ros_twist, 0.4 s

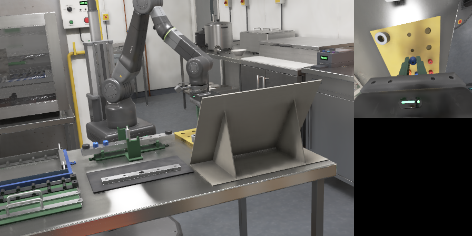R 488 181 70, 0 0 -100, -98 19 0, 18. Base. Camera 1858 -685 524, -85 47 -26, 50 86 -8

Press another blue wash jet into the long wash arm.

twist: {linear: {x: -0.025, y: -0.223, z: 0.057}, angular: {x: -0.01, y: 0.01, z: 0.02}}
gripper: {position: 0.000}
cmd_vel: {linear: {x: 0.000, y: 0.000}, angular: {z: 0.000}}
